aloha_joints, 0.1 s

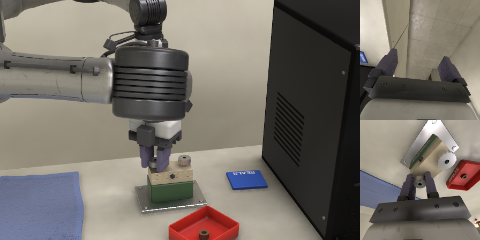R joints 99 40 -115 125 84 -70 -146, 404 -152 94, 0 0 -100, 77 -63 0, 24. L joints 90 45 -92 118 89 -88 73, 450 175 161, 0 0 -100, 0 100 0, 94. Torso joints 389. Camera 223 -1149 650, 21 89 -42, 97 -22 1
[1.568, 0.788, -1.608, 2.067, 1.549, -1.536, 1.281, 1.00, 1.727, 0.695, -2.015, 2.178, 1.472, -1.219, -2.553, 0.26, 0.389]

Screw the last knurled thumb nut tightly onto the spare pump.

[1.568, 0.788, -1.608, 2.067, 1.549, -1.536, 1.281, 1.00, 1.722, 0.697, -2.009, 2.178, 1.471, -1.224, -2.453, 0.20, 0.389]
